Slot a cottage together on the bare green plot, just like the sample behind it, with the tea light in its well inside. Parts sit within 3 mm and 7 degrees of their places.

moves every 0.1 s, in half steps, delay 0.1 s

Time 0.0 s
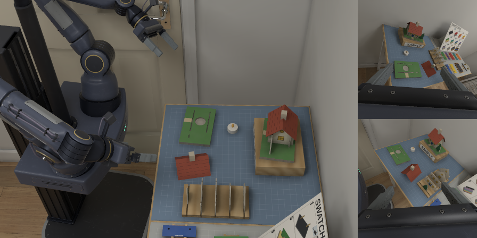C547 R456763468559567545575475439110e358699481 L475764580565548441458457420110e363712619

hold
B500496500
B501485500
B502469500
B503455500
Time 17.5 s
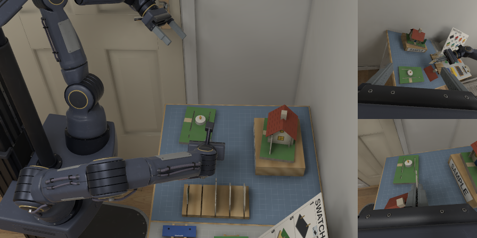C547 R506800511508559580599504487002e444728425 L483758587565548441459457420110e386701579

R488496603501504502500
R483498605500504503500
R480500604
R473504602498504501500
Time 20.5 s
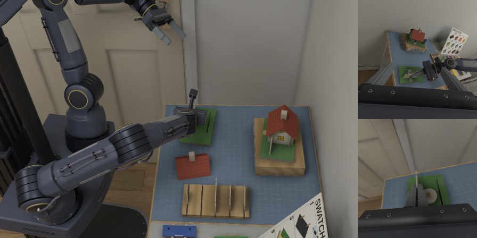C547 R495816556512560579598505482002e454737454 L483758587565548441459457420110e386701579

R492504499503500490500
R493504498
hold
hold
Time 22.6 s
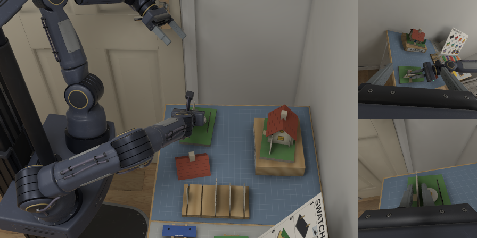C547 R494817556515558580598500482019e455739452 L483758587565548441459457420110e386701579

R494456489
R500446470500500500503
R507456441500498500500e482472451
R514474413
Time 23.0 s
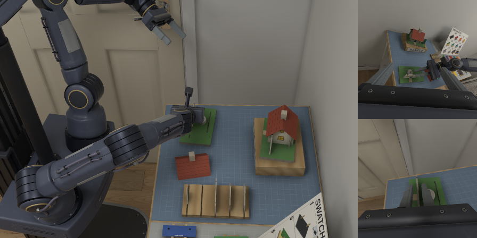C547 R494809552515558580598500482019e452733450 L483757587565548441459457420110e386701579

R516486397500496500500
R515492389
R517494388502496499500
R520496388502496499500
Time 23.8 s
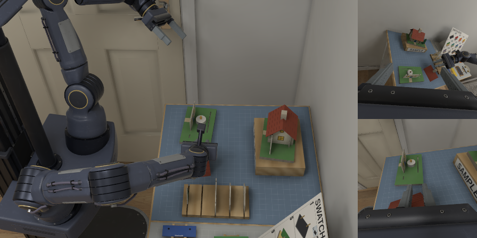C547 R502806507511557581599500486022e444732419 L483757587565548441459457420110e386701579

R518500392500496500500e481516449
R517502388502496499500
R517502391502496499500
R516504394500496500500
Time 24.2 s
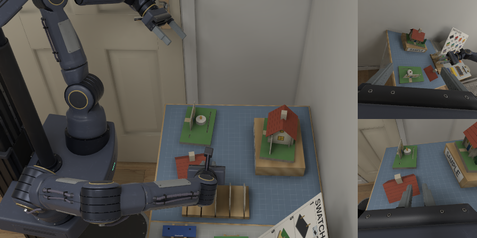C547 R506806484509557582599500490022e439734408 L483757587565548441459457420110e386701579

R516506407
R512510425500498500500
R507514444
R504512466
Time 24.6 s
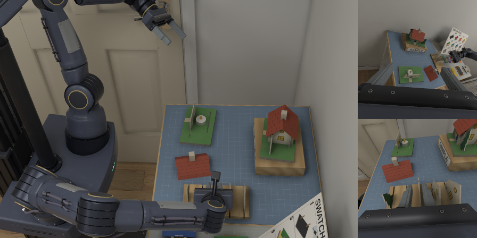C547 R510808464507557582600500492022e437739401 L483757587565548441459457420110e386701579

hold
R499500498
hold
hold
hold
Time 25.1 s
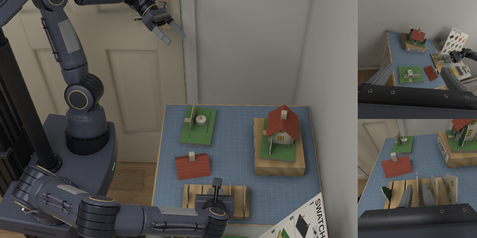C547 R510809463507557582600500491022e438740401 L483757587565548441459457420110e386701579

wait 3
R500510510
R500522520
R500530523501498502500
R499528518
R500522513
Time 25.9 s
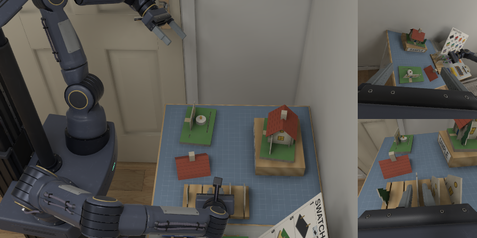C547 R510813466507557582600500492022e440742402 L483757587565548441459457420110e386701579

R499514508
hold
hold
R499500498500500500478
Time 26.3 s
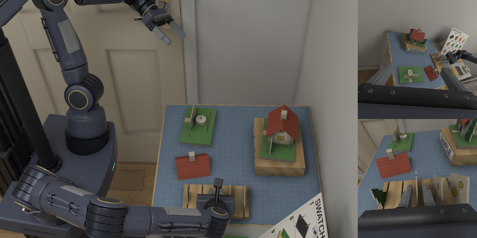C547 R511817468506557582600500492022e441744402 L483757587565548441459457420110e386701579

hold
R497498500
hold
hold
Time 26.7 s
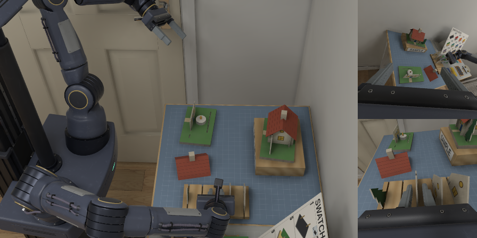C547 R511817468506557582600501492022e441744402 L483757587565548441459457420110e386701579

hold
hold
hold
R499478498
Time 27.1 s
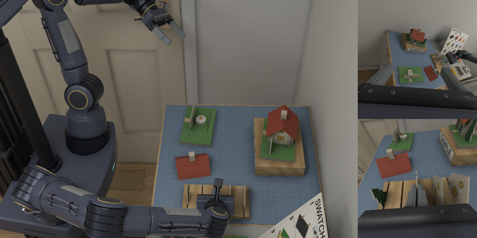C547 R510817468506557582600501492002e441744402 L483757587565548441459457420110e386701579

R501456504
R510442525500502497500
R522444551
R527458578499502498500
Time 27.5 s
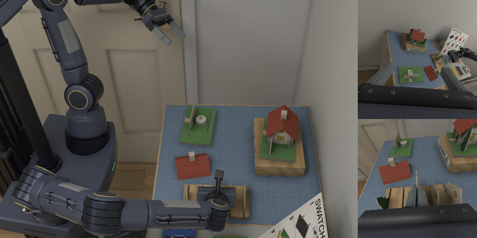C547 R513806473507556582600500491002e441739406 L483757587565548441459457420110e386701579

R528474598499504498500
R523486608499504496500e529500551
R516492609499504496500e528502552
R509496609498504497500e526500556
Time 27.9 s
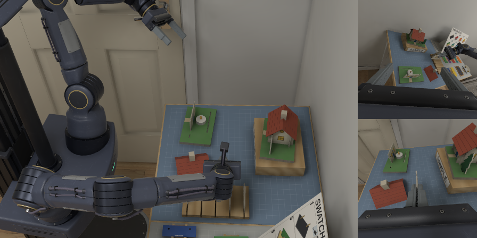C547 R518803495510557581599498489002e447738417 L483758587565548441459457420110e386701579

R504496613498506497500e525498562
R499500612e521498562
R493502612500504497500
R488504608500504497500
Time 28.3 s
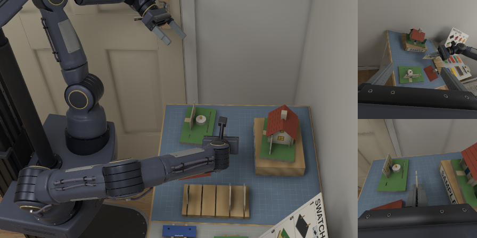C547 R519803519513558580599496487002e452738431 L483757587565548441459457420110e385701579

R484506606499506496500
R477510607
R470514602498504497500
R466520593499504498500
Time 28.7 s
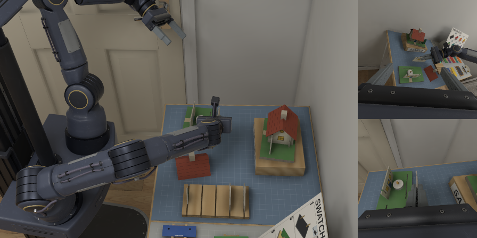C547 R514806542517559579598494484002e454738446 L483758587565548441459457420110e385701579

R466526574500504497500
R472532549
R482532526
R492520509
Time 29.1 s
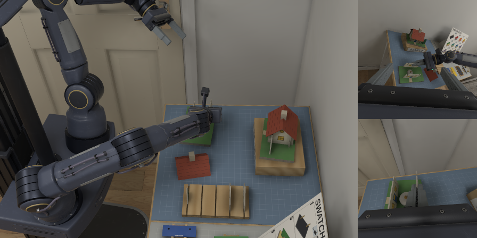C547 R509811553519559579598493482002e455739453 L483758587565548441459457420110e385701579

R496506501
hold
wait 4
R498498497
hold
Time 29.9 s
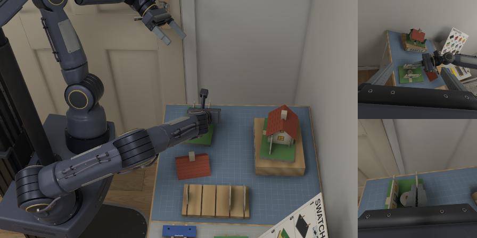C547 R509813554519559579598493482002e456741453 L483758587565548441459457420110e385701579

hold
hold
R497502500
R497508500
R497508500
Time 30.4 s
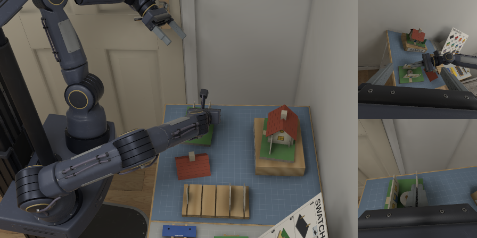C547 R509814554519559579598493482002e456741453 L483758587565548441459457420110e385701579

R496504498
hold
R494500499
R493500501498500501500
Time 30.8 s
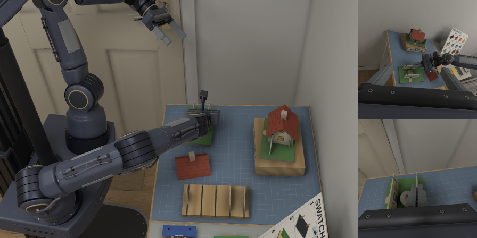C547 R509815554519558579598493482002e456742453 L483757587565548441459457420110e385701579

hold
R497500500501500504500
R500500500505500506500
R503504498506500508500
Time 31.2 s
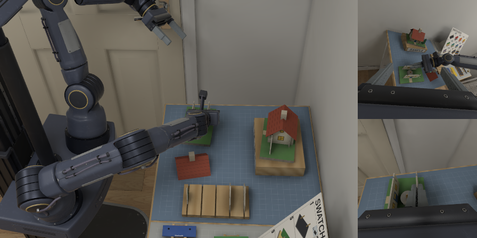C547 R508815554518559579598495482002e457743453 L483758587565548441459457420110e385701579

R504504495506500508500
R502502496
hold
hold
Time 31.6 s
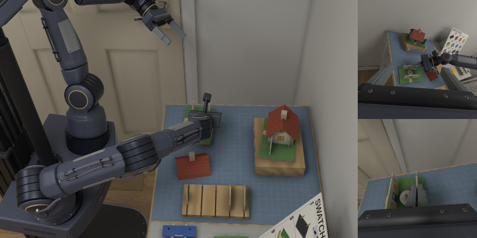C547 R509816554515557581598500482002e458745452 L483757587565548441459457420110e385701579

R499498498500500500510
R499498498500500500506
hold
hold
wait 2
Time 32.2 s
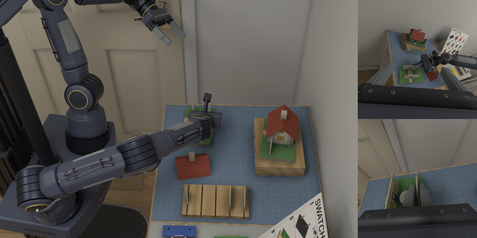C547 R509816554515557581598500482006e458745452 L483758587565548441459457420110e385701579

hold
hold
R499498498500500500513
hold
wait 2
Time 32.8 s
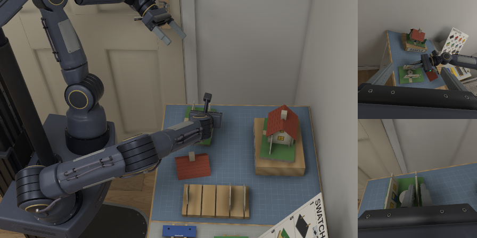C547 R509816554515557581598500482019e458745452 L483758587565548441459457420110e385701579

R496484495
R495458491
R498442471500500500503
R503448442
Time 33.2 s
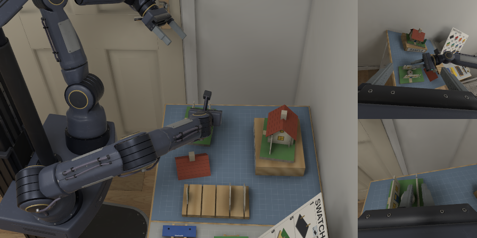C547 R509809551515557581598500482022e455740450 L483758587565548441459457420110e385701579

R511462413500498500500
R513472399502496499500
R513478393500496500500e486494423
R514480391500496500500e482496425
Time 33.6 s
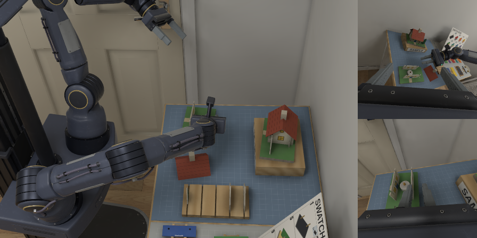C547 R512803531514557581599500483022e452736436 L483757587565548441459457420110e386701579

R513480389500496500500
R513482389500494500500
R513484389
R514484388500496500500
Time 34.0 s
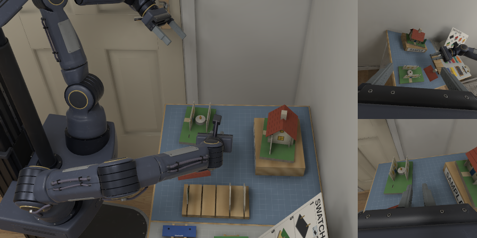C547 R514800511511557582599500486022e448735425 L483757587565548441459457420110e386701579

R513486386500496500500
R513488389500496500500
R514490388500496500500
R514492388500494500500
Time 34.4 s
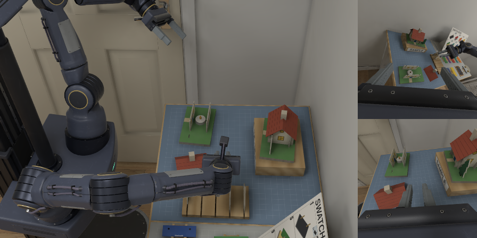C547 R518797484509557582599500489022e443736413 L483757587565548441459457420110e386701579

R513500396
R512510402500496500500
R508520425
R504528454e508532481
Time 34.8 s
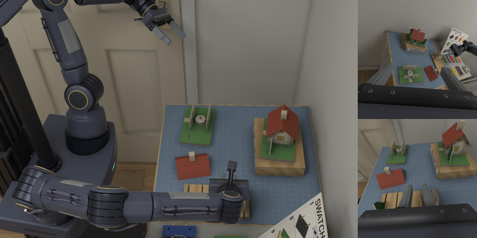C547 R521798466507557582600500492022e443739408 L483757587565548441459457420110e386701579

R500526480
R499514493
hold
hold
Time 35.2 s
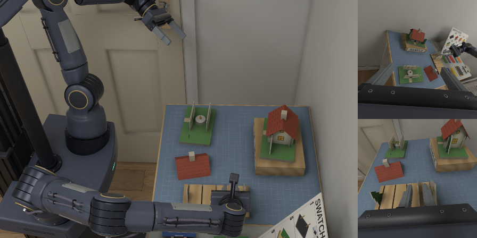C547 R521803462507557582600500492022e443744405 L483757587565548441459457420110e386701579

hold
R499510508
R499522518
R500528523
R500526520
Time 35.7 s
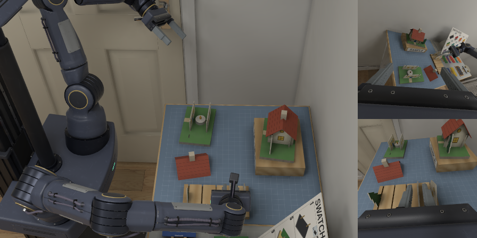C547 R521805464507557582600500492022e444745406 L483757587565548441459457420110e386701579

R498522514
R498514507
R498506501
hold
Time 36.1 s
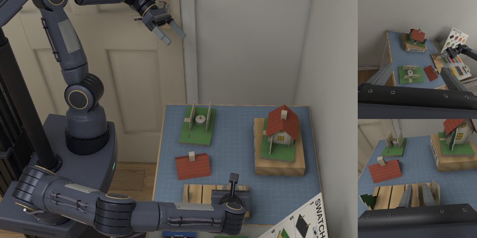C547 R522810467507557582600500492022e446747407 L483757587565548441459457420110e386701579

hold
R497498500500500500478
hold
hold
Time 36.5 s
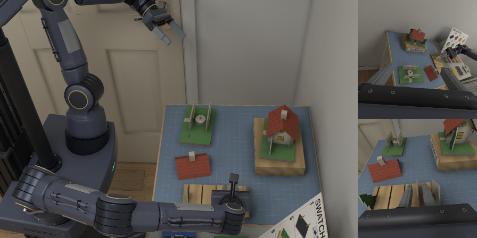C547 R522810467507557582600500492021e446747407 L483757587565548441459457420110e386701579

hold
hold
hold
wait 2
R499476498
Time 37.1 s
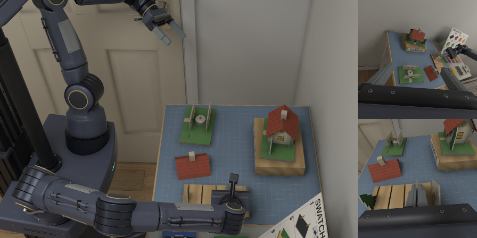C547 R522810467507557582600500492002e446747407 L483757587565548441459457420110e386701579

R498456504500502500500
R492452529500510500500
R485464555500520500500
R483472563500530500500
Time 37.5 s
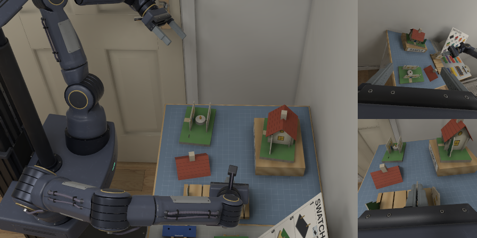C547 R520802473513557581599500485002e442739408 L483757587565548441459457420110e386701579

R485480559500536500500
R487486558502538499500
R487488555502538499500
R487488558500540500500
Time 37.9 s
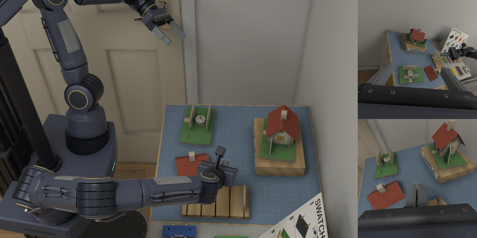C547 R518799484531556576592500462002e438731409 L483757587565548441459457420110e386701579

R486488557500540500500
R484488558500540500500
R486490554500540500500
R485490555500540500500
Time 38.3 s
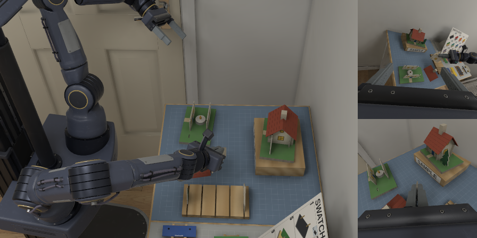C547 R515797498554557563576501434002e434721418 L483757587565548441459457420110e386701579

R485490555499540498500
R483490553499538498500
R483490553500538500500e492464597
R483490553500540500500e488468605
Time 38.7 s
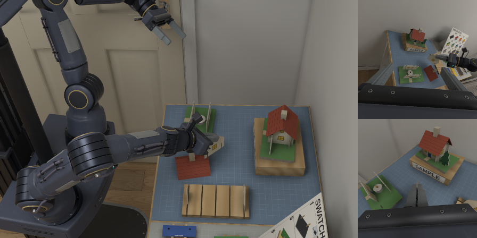C547 R512796509569557545554501416002e433714435 L483757587565548441459457420110e386701579

R483490553500540500500
R484492551500540500500
R482490552500540500500
R479492552500540500500
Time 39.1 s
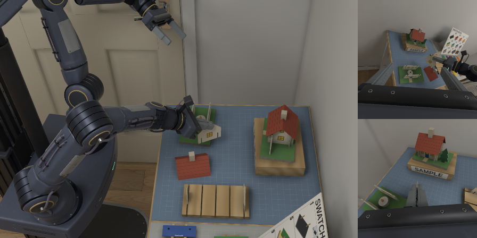C547 R510794519578557526531501405002e432711450 L483758587565548441459457420110e386701579

R478492553500540500500
R479492554500540500500
R480494553499538498500
R478496550499536498500
